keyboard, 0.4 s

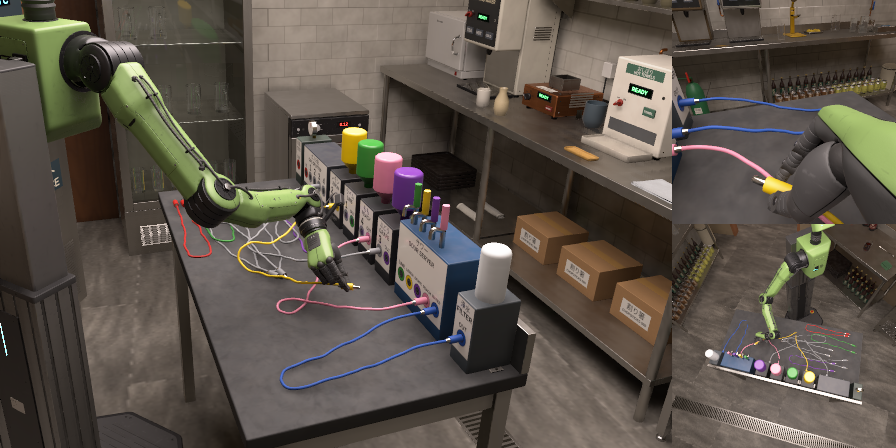R 50 763 1306, 57 81 -16, -18 -6 -98, 5, tips 14 31 125, 16 58 126, 7 44 63, -10 42 56. Base. Camera 845, 2 42 91, 100 -4 0

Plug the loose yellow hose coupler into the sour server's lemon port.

> a4 r42 w2 k2 q2 l3 x5 thumb 1 8 -3 index 2 -7 -4
